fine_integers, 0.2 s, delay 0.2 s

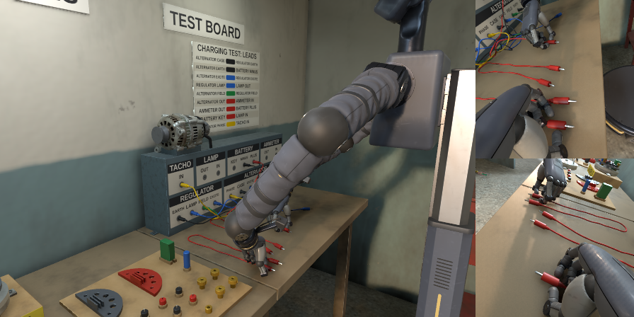R 372 171 -4, -31 7 -95, 21 98 0, 8, tips 17 30 106, 18 64 107, 7 43 74, -10 40 66, -21 39 59. L 291 424 -4, -23 -15 -96, -53 85 0, 13, tips 17 -27 106, 17 -67 108, 7 -43 74, -10 -40 66, -22 -39 60. Base. Camera -129 1115 496, 59 -78 -21, -80 -60 0
37173,17069,-382,-2996,-27989,-538,798,1693,3046,10625,1804,6378,10749,653,4312,7386,-991,4008,6589,-2109,3933,5911,29146,42447,-401,7957,-27584,1100,1264,1709,-2727,10629,1726,-6665,10776,657,-4318,7425,-1016,-3992,6601,-2170,-3873,5980,0,0,0

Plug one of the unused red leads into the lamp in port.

37145,17075,-460,-2996,-27996,-543,232,1792,3460,10611,1804,5978,10749,652,4331,7358,-997,3999,6587,-2137,3947,5844,29170,42457,-430,7911,-27601,1042,674,1715,-3175,10626,1729,-6206,10768,656,-4320,7368,-1022,-4039,6561,-2143,-3867,5981,5,0,-4
